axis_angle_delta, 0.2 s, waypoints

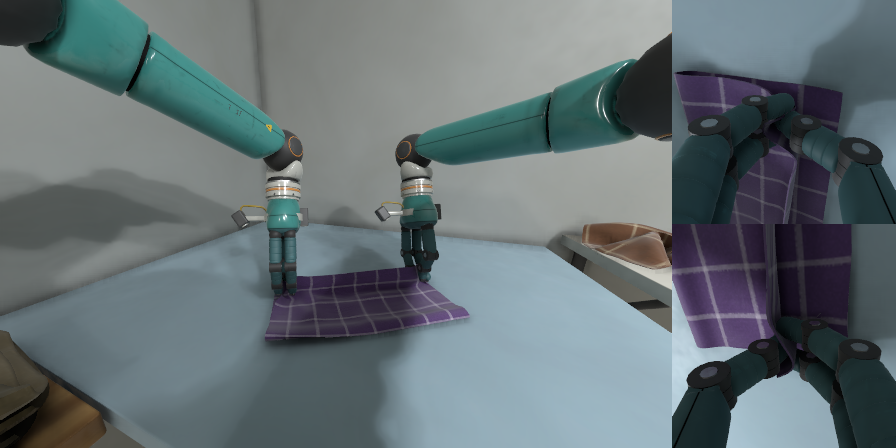R 569 -205 -14, -32 -1 -95, 95 7 -31, 0, tips 0 0 144, 12 3 147, -12 1 147. L 544 48 -14, -31 -1 -95, 95 6 -31, 0, tips 0 2 144, 12 -1 146, -12 -1 147. Base. Head -5 15. Camera 195 -8 187, 96 -9 -26, -9 -100 0

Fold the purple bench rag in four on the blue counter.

right position: 0.1 0.0 0.0; thumb: 0.0 0.9 -0.7; index: 0.0 -0.8 -0.7; middle: 0.0 -0.7 -0.6
left position: 0.1 0.1 -0.1; rotation: -0.05 -0.98 0.17 0.2; thumb: 0.0 -1.0 -0.9; index: 0.0 0.7 -0.6; middle: 0.0 0.7 -0.7
base: 0.0 0.0 0.0
head: -0.1 0.0
